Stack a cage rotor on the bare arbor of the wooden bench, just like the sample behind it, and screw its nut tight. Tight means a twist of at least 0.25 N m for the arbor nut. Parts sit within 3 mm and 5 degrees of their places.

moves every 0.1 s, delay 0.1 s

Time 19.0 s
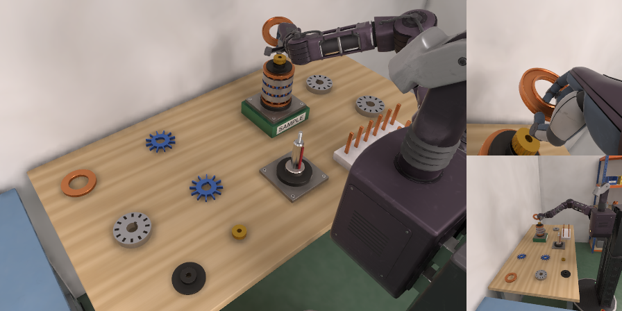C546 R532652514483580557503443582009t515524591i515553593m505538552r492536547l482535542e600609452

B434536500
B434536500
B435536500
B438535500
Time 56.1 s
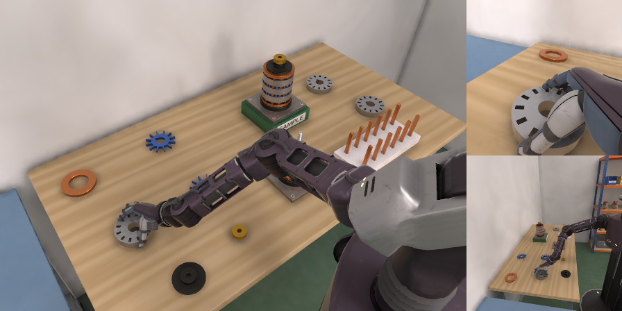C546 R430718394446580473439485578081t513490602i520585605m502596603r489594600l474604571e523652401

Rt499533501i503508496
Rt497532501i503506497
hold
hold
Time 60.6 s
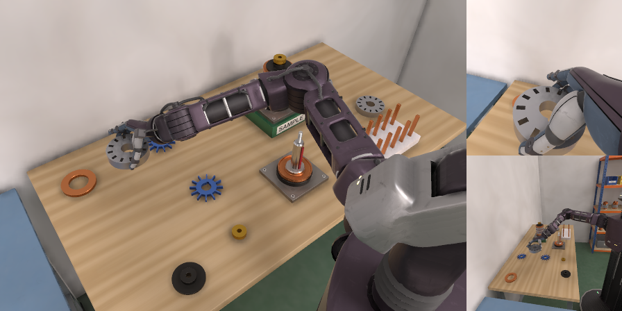C546 R433662412445581479448487585081t512491602i523603597m502597603r488595600l474604571e535616412

hold
R502495497
hold
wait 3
B495497497
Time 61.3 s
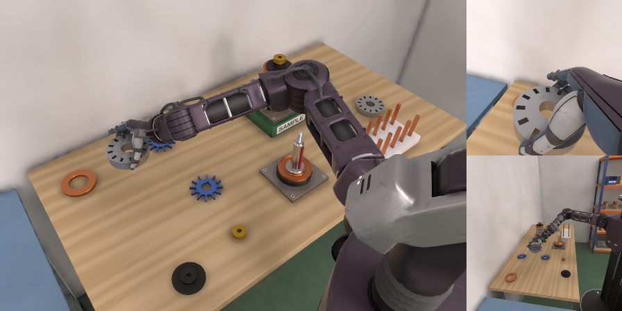C546 R433662412445581479448487585081t512491602i523603597m502597603r488595600l474604571e536616412

B485491491
B474484484
R508494500 B464478478
B456473472
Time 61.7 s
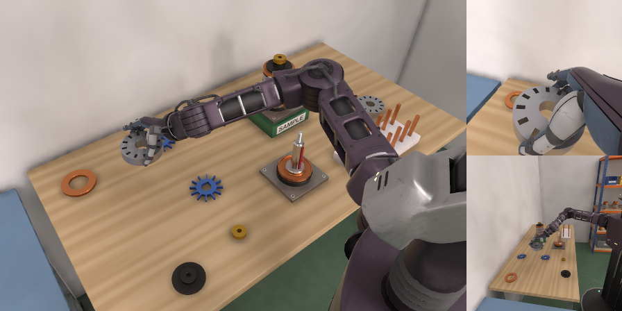C546 R445662416445581481451487586081t512491602i523603597m503597603r488595600l474604571e545616413

B448469468
B443466465
B441465464
B440465463
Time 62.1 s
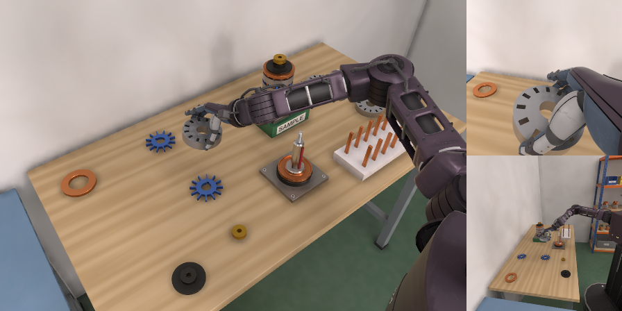C546 R482662430443581486459487590081t511491602i523603597m503597603r488595600l474604571e578616417

B444467465
B447469468
B454472472
B462477476
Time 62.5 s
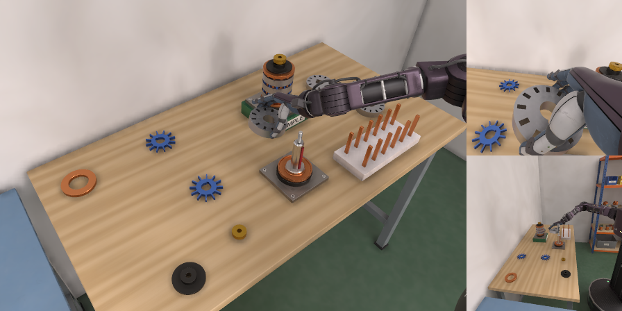C546 R522662440442581491468487594081t511491602i523603597m503597603r488595600l474604571e617616418

B472483482
B482489489
hold
hold
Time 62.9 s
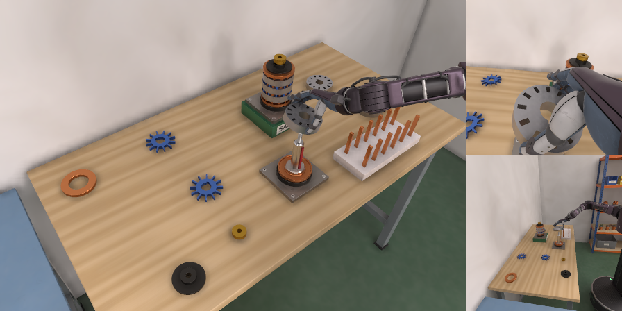C546 R542661443441581494472487595081t511491602i523603597m502596603r488595600l474604571e638616416

hold
hold
hold
hold
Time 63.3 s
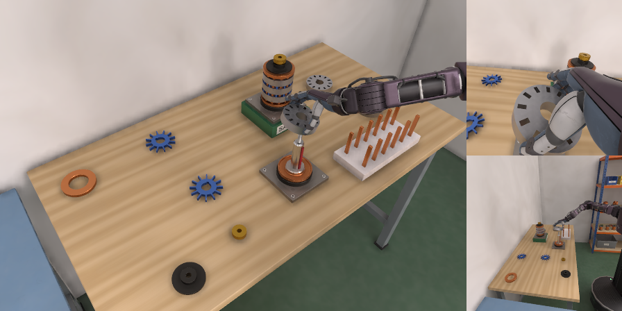C546 R540662443442581494472487595081t511491602i523603597m502596603r488595600l474604571e638616416

hold
hold
hold
hold
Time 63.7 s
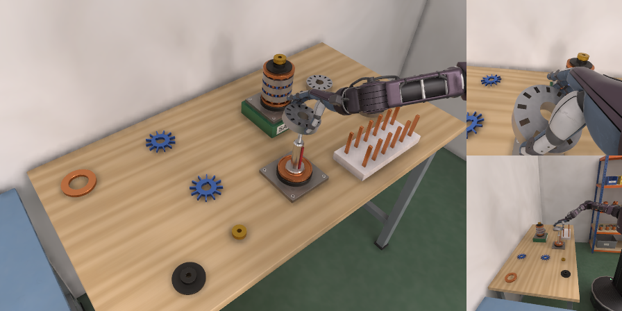C546 R540662443442581494472487595081t511491602i523603597m502596603r488595600l474604571e639616416

hold
R501498498501500496500
R501501499501501492500
R500505500502502486500
R500508500502502484500
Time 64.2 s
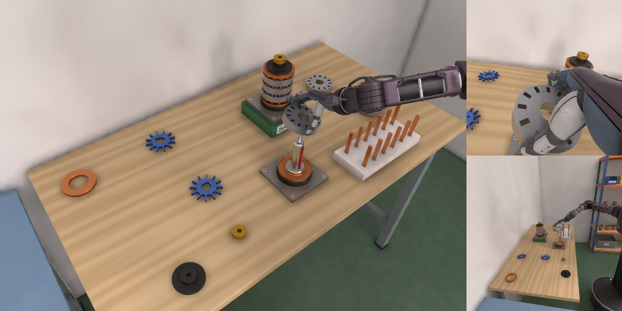C546 R541663443447585495472488595081t511491602i523603597m502596603r488595600l474604571e637615416

R500513499502502486500
R501516499501501490500
R502520498
R501520498501500498500
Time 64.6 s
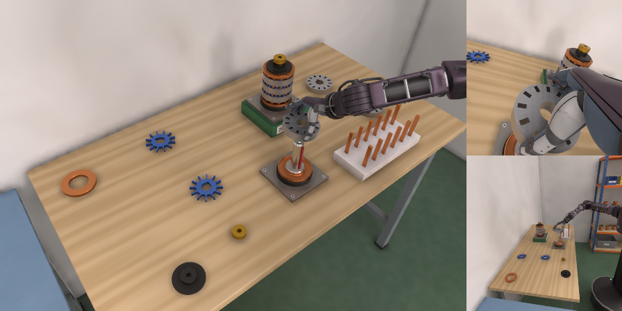C546 R541670444462593497472492596081t511491602i523603597m503596603r488595600l474604571e630614416

R501517498e496507500
R501511498e496504500
R501503498
hold
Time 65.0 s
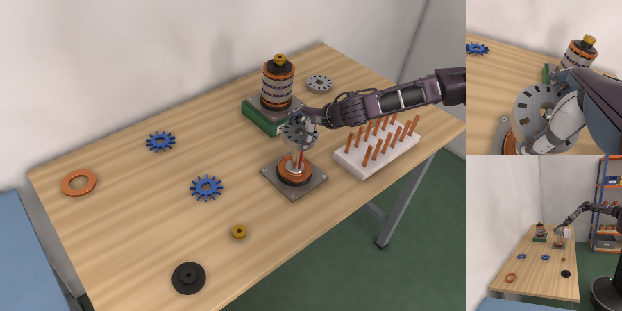C546 R541678444463593497472491596081t511491602i523603597m503596603r489595600l474604571e628617416

R501496497
hold
hold
R501498498501500497500
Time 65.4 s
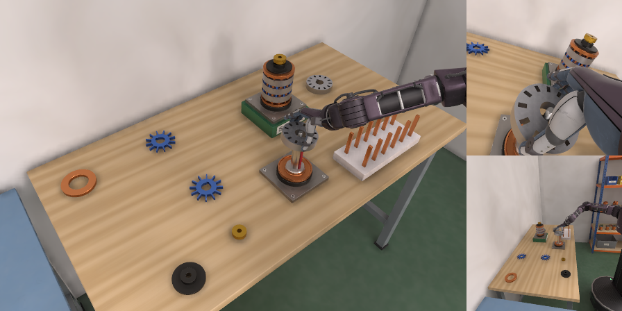C546 R541678444463593497472491596081t512491602i523603597m503596603r489595600l474604571e628618416

R501500498501500494500
R501502499502500492500
R501501499502499492500
R501499498
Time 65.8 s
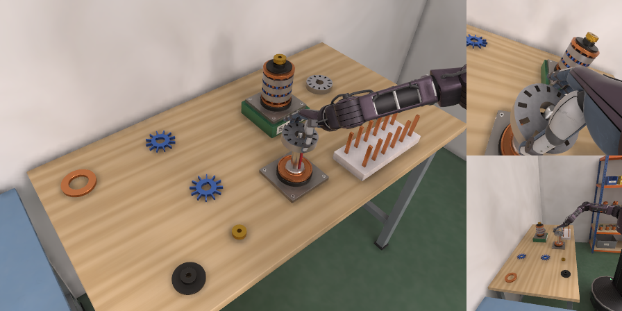C546 R541680444469595499471492596081t512491602i523603597m503596603r489595600l474604571e626617415

hold
hold
R501497498501500499500
R501498498501501498500
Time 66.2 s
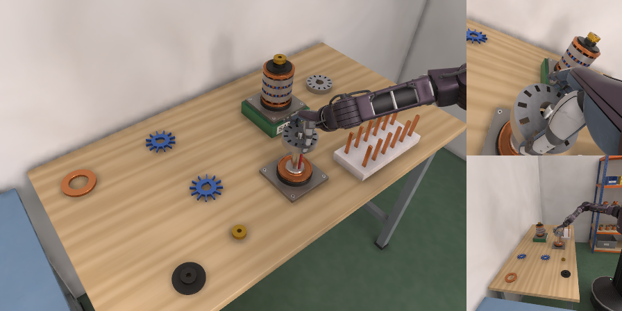C546 R541681444472596499471493595081t512491603i523603597m503596603r489595600l474604571e624617415

R501500497501500497500
R500500497
R501500498501500499500
R501499498
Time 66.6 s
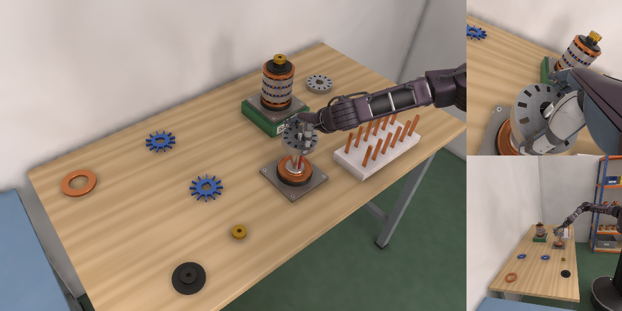C546 R541682444475597499470493595081t512491603i523603597m503596603r489595600l474604571e623618415

R501499498
R501500498
R501501498
R501501498
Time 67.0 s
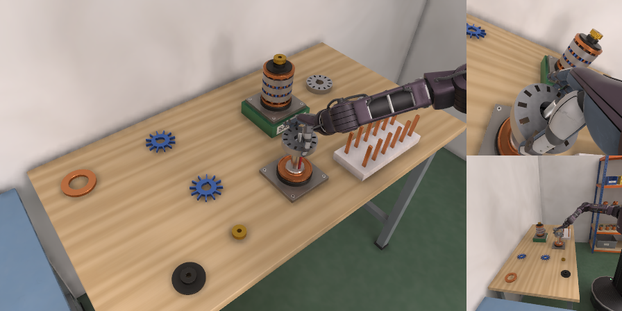C546 R541684444475597500471493595081t512491603i523603597m503596603r489595600l474604571e623618415

hold
R501497498
hold
hold
R501501498
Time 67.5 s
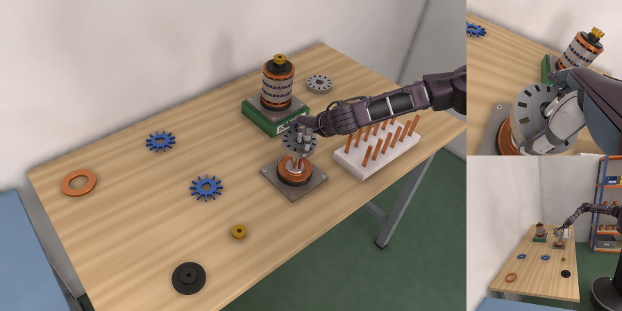C546 R541685444475597500471492595081t512491603i523603597m503596603r489595600l474604571e623619415

R501507498
R500512497500500500500
R500515498e496507499
R501516498e493508499
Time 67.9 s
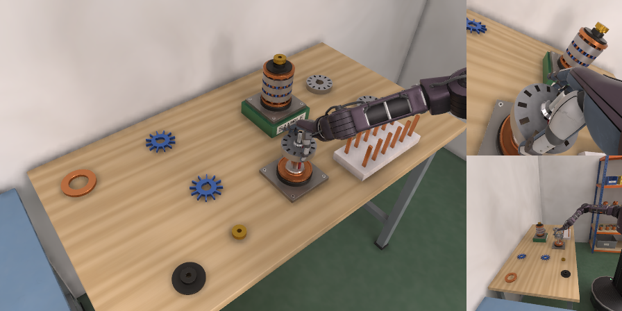C546 R541690444474597500471493595081t512491603i523603597m503596603r489595600l474604571e622622415

R501517498
R501517497
R501525497
R500530497499499499500
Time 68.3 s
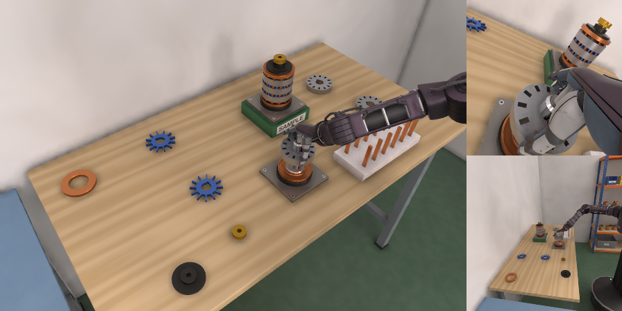C546 R541693444473596501471491595081t513491602i523603597m503596603r489595600l474604571e620624414

R500536497
R500539497
R496501503500500499500
R496501504
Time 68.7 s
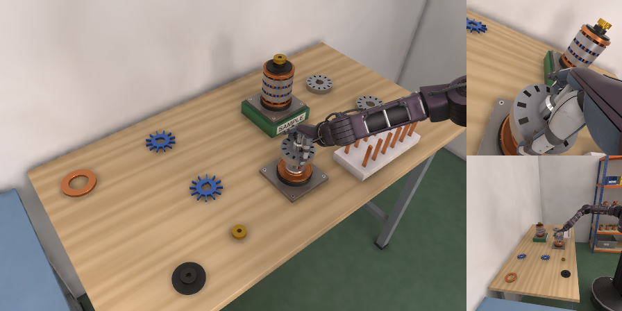C546 R541693444473596501470491595081t513491602i523603597m503596603r489595600l474604571e619625414

hold
R499502501i501506496
hold
Ri501506496
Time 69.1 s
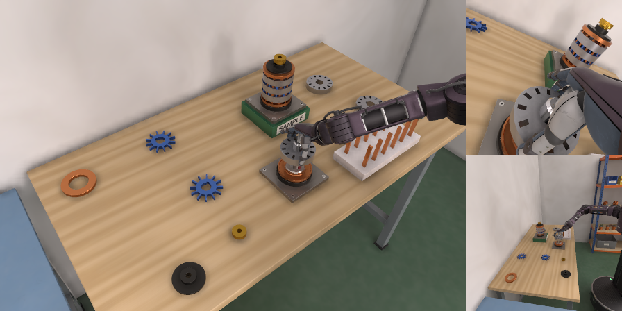C546 R540693445473596500470491595081t513488602i524606595m503593604r489592601l474604571e620625414

R499501501i500505495
R499500501i500505495
R499499501500500501500i500506494
R499498501500500503500
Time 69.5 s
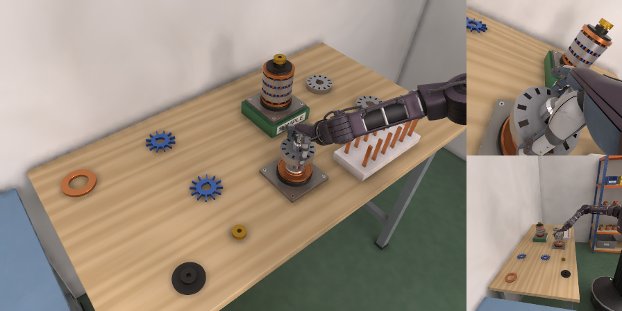C546 R540693445473596500470492595081t513488602i524612590m503593604r489592601l474604571e620625414

R500498501500500506500
R501498501499500508500
R501498502499500509500e512503502
R501498502499500510500
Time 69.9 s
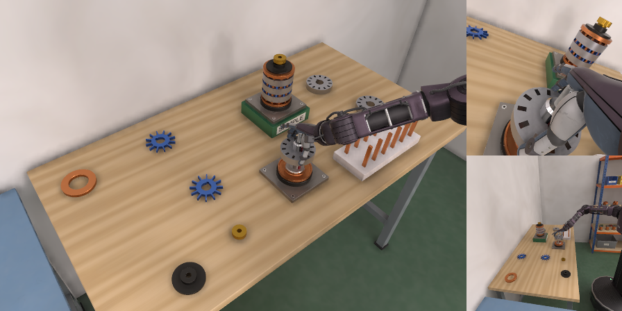C546 R540693445466594498471491595081t512488602i524616587m503593604r488593601l474604571e623626415

R501498502499500510500
R502499502498500510500i501504495
R502501504497500509500m500489501r501490503
R502501504497500509500
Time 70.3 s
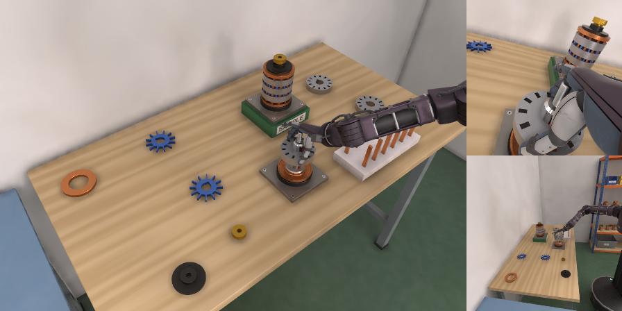C546 R540692444453588497472489595081t512490602i525618584m504588604r490593601l474604571e628628415

R502501504497500509500t501533502
R502501504497500509500
R502501504497500508500
R502501504498500507500
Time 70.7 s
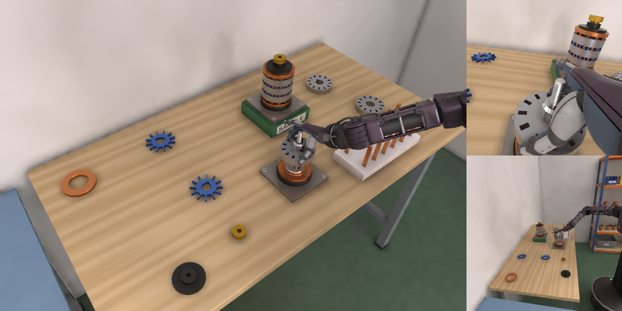C546 R540691445443582494473488596081t512490602i525620582m504588605r490593601l474604571e632632416

hold
hold
hold
Rr498495502
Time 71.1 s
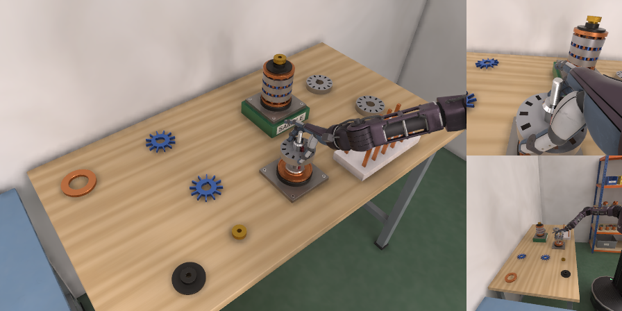C546 R540691444439579493473487596081t512494603i525620582m504578605r491590602l474604571e634634416

Rt500529501r498496501
R502504506t498528501r498497501
R501506506
R501509506t497526500
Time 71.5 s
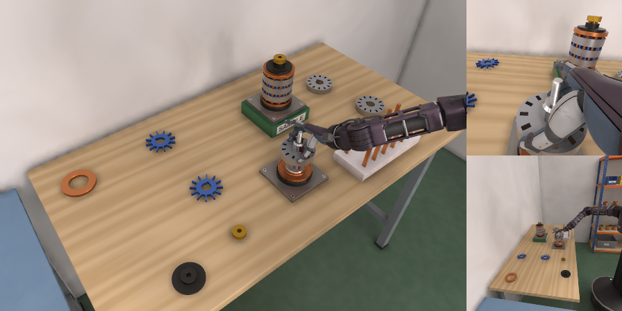C546 R540691444439579493474488596081t514503605i525620582m504577605r490588602l474604571e634634416

R499511500499500500500t500512499i499501500r501496501
R500498497500500500500i498501500
hold
R500494499r500499500
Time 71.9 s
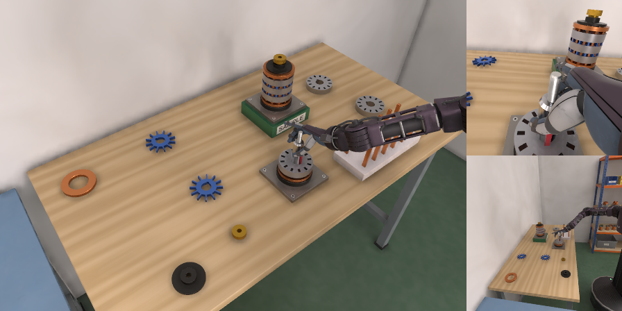C546 R540692446439579493474488596064t512522604i524621581m504577605r490584604l474604571e634635415

Rt500501500
hold
Rt500497500i500497503m499501500r500498500l500499502
Rt500463498i496476520m499513500r499507498l502487513
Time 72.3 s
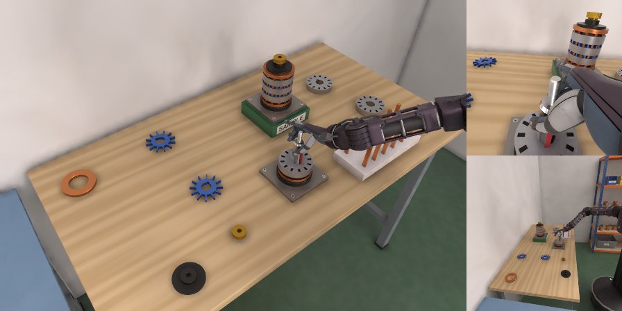C546 R540692446439579493474488596064t513523605i523621582m504577605r490583604l474604571e634634416

R501498499t500448488i495481514m499523493r499519492l502497504
Ri495495502m500527488r499526485l500504495
R500497499t499476485i498506493m500518489
R500494498t500491492m500511492r500510492
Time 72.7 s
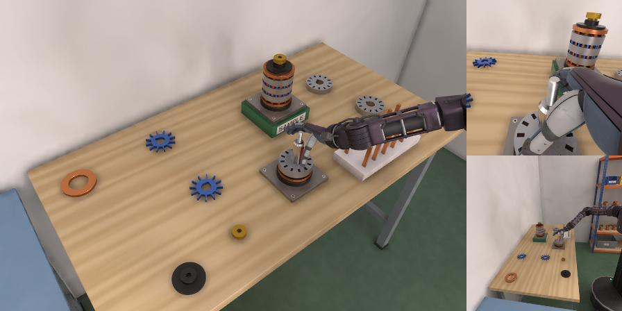C546 R540692446439579493474488596081t513474595i518605594m503602597r489604593l475602573e634634416

R500488498t499497495m500506495r500504497
R500476498t499499498
R500462499t500500499
R500455499t501500500e508474502
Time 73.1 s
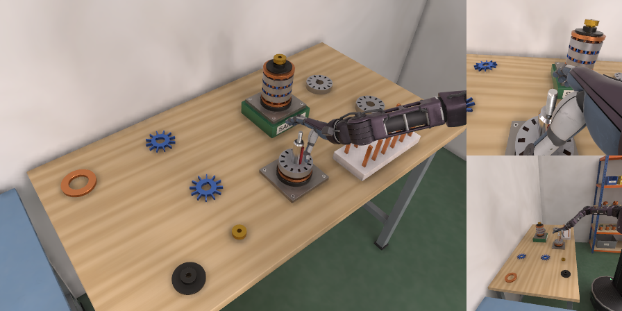C546 R540686446439579493474488596081t512469589i518610590m503611591r489610588l474605570e635632416

R500456498e506474502
R500470498
R500486498
R500496499
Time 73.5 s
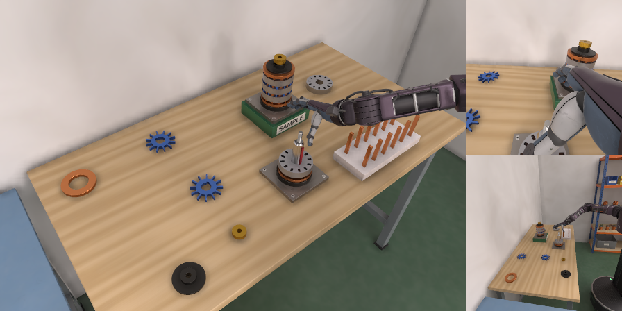C546 R540672446439579493474488596081t513469589i518610590m503611591r489611588l474605570e638623417

hold
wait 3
R500500500
hold
hold
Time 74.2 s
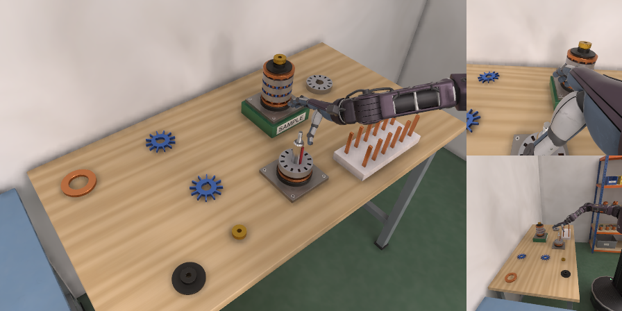C546 R540671446439579493474488596081t513469589i518610590m503611591r489611588l474605570e638622417

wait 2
Rt500502502i499497503m500492504r500498501
Rt502508507i497490508m500463506r500476509l500493507
Rt501514511i496484512m501437490r500440500l504462518
Rt501517511i496483511m502440474r502432477l507435502
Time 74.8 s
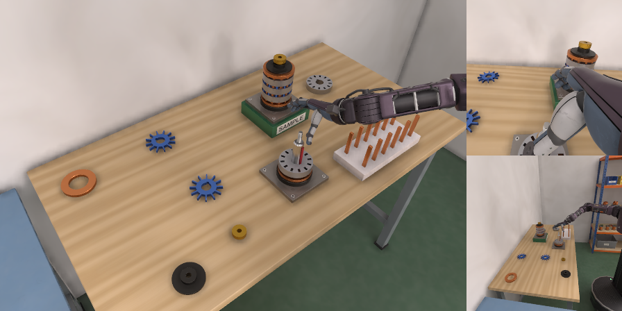C546 R540671446439579493474488596081t513474593i516604595m503587597r489596595l475600576e638623417

Rm501464469r503451462l507439473
Rt501508504m501487481l503467462
Rt500503501r501496487l501493477
Rt499501500m500499496r500499494l501499494
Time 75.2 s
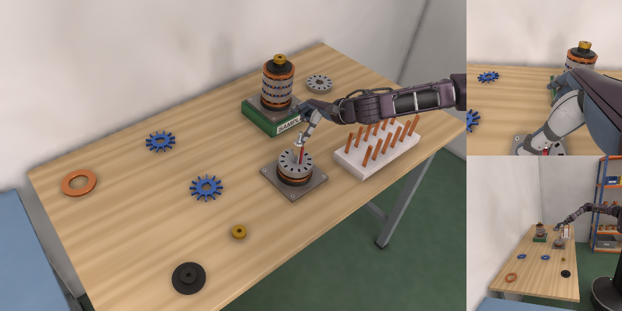C546 R540671446439579493474488596062t514489603i513590604m505537566r492534560l482533555e638623417

R500498498500499500500t499506502i500495502r500500496l501500497
R502496494500495500500t499507502
R506493490500490499500
R510489484500484498500t500504500i500495500
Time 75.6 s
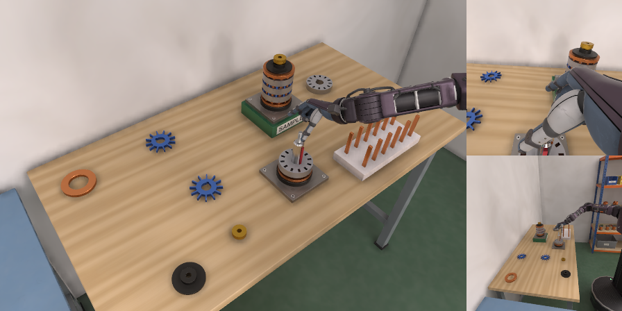C546 R541671445439579490470488595054t513495605i513585605m505537563r492534556l482533550e638622417

R512486479499480498500t500509502i500489502m500500498r500500499l500500499
R512485476499477498500t500501500i500498500m500500499r500500499l500500499
R513486477499476498500t500511501i500490502m500500499
R512490477500476498500t500497499i500504499m500500501r500500501l500500501e514486497
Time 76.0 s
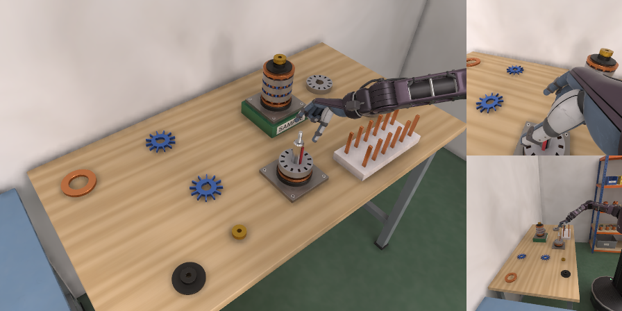C546 R546666437447581475446490583045t513500606i513578606m505537562r492534555l482533549e645617416

R512494477500476498500t500505501i500493501m500500499r500500499l500500499e513497498
R512498475500476497500t500513500i501485499m500500497r500500498l500500498e513509499
R512499474500475497500t500499500i500501500m501500500r500501500l501500500
R512499474500475498500t500504500i500499500m500500499r500501499l500500499
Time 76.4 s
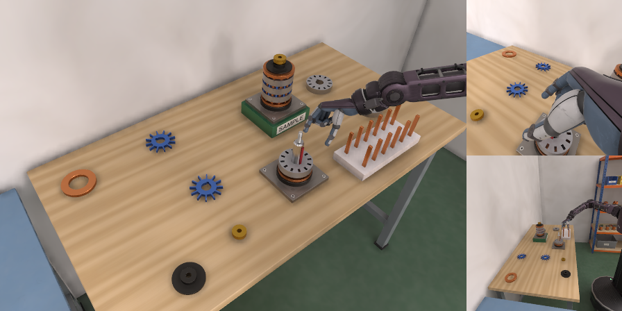C546 R551664428460582460422492562030t513509607i513567607m505537560r492534554l482533548e650615415

R512499474500475498500t499488498i499514498m500500502r500500502l500500502
R512499475500475497500t500491498l500500501
R512500475500475497500
R512502474500475497500m500500501
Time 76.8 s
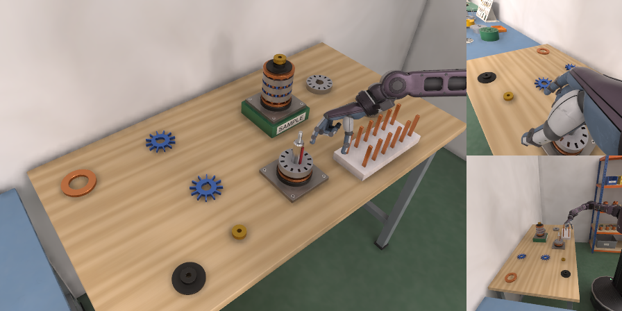C546 R556664419477584450406495534046t512500605i513580605m505537562r492534555l482533550e652619415

R512507474500476498500
R512515475500476498500
R512523475501476498500e490508502
R511529476501477497500e486507502
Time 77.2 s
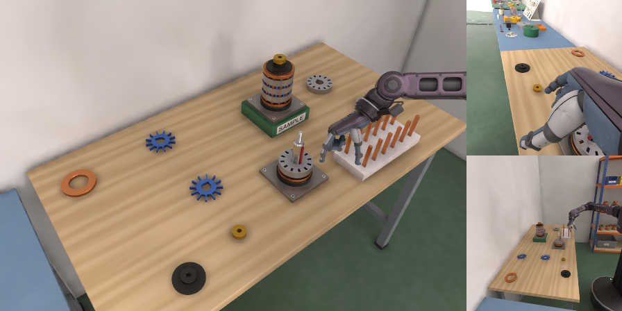C546 R562668409497584446400497502049t513497604i512581605m505537562r492534556l482533550e650622416

R510530476501478498500
R509525480501482498500
R507519485501486499500
R504510492
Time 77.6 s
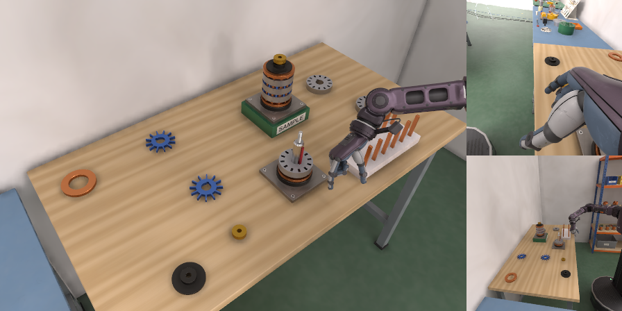C546 R566679401513585449403500475049t513497604i512581605m505537562r492534556l482533550e645626416

hold
hold
hold
B502498502
B508494508
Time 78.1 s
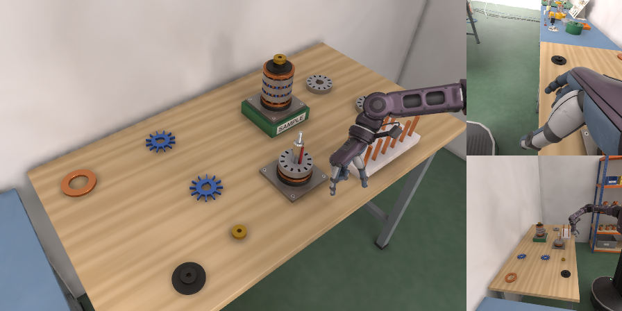C546 R567680400516585450404500471049t513497604i512581605m505537562r492534556l482533550e644627416

B517487517
B527481527
B535475535
B542471542
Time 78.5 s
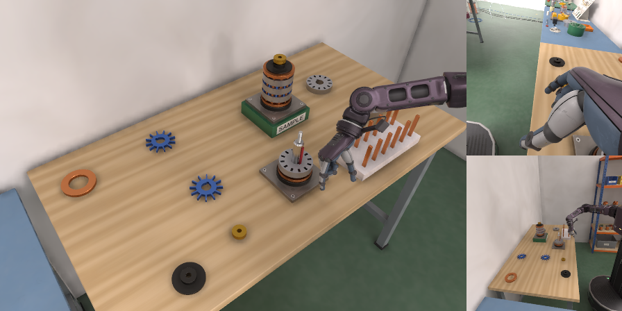C546 R559680406518585451406500466049t513497604i512581605m505537562r492534556l482533550e637627424

B548466548
B553464553
B556462556
B559460558
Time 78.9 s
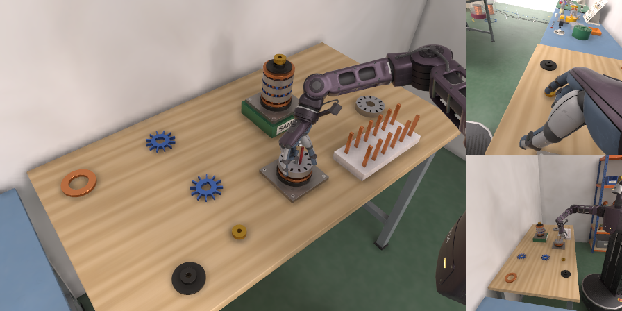C546 R536680418525585454412500453049t513497604i512581605m505537562r492534556l482533550e612627446

B560459559
B558461558
B556462556
B552464552
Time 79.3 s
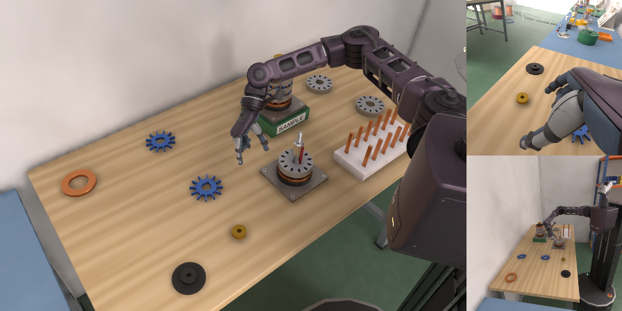C546 R507681429533585458421500439049t513497604i512581605m505537562r492534556l482533550e577627469

B547467547
B540472541
B532478532
B524483525
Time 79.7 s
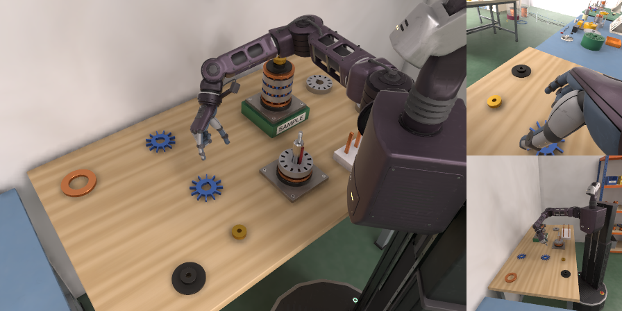C546 R483681433538585463430500429049t513497604i512581605m505537562r492534556l482533550e547627482

B515488516
hold
hold
hold
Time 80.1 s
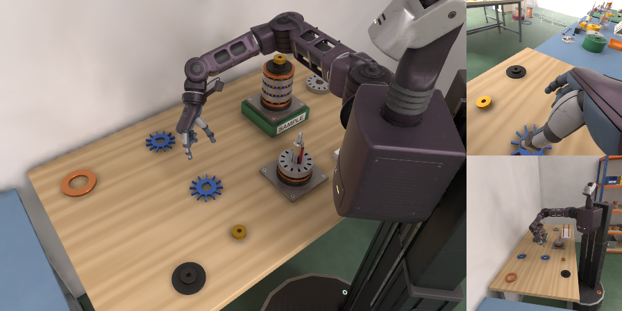C546 R477681434539585464432500426049t513497604i512581605m505537562r492534556l482533550e535627487

hold
hold
hold
hold
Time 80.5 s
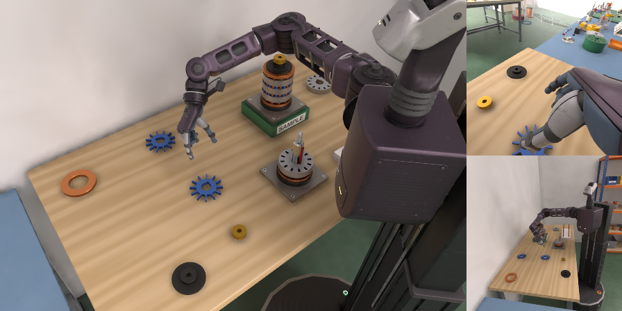C546 R477680434539585464432500426049t513497604i512581605m505537562r492534556l482533550e535627487

hold
R501507498
R501516499
R501528499
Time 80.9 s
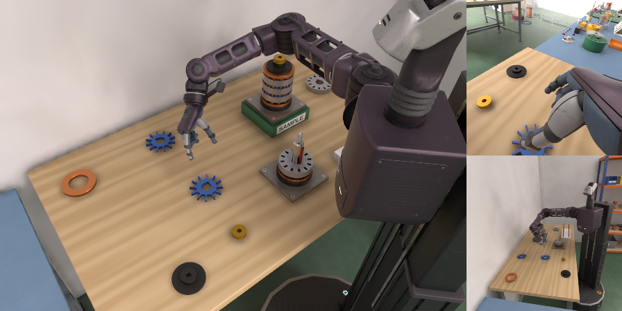C546 R477682434539585464432500426049t513497604i512581605m505537562r492534556l482533550e535627486

R500536499
R500542499
R501542499
R501535499e492516493
